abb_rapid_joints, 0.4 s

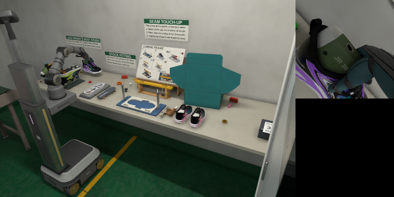R joints -13 43 9 69 -26 34 31, 643 180 118, 0 0 -100, 100 6 0, 55, tips 13 2 106, 18 70 105, 4 68 105. Torso joints 502. Base. Camera -929 -1600 922, 72 49 -48, 53 -85 -7
MoveAbsJ [-13.1,43.3,8.6,68.8,-25.5,34.2,30.7], vmax, fine, tool0;
g_MoveTo 54.7;
Set_thumb [13.1,2.0,106.0];
Set_index [17.5,70.5,105.3];
Set_middle [3.6,68.0,105.2];
Set_torso [502.3];
Set_base [0.0,0.0,0.0];

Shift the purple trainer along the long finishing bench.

MoveAbsJ [-2.2,35.3,10.1,83.5,-23.2,26.1,22.6], vmax, fine, tool0;
g_MoveTo 39.9;
Set_thumb [13.8,34.4,103.2];
Set_index [16.9,45.3,100.1];
Set_middle [3.6,55.1,102.0];
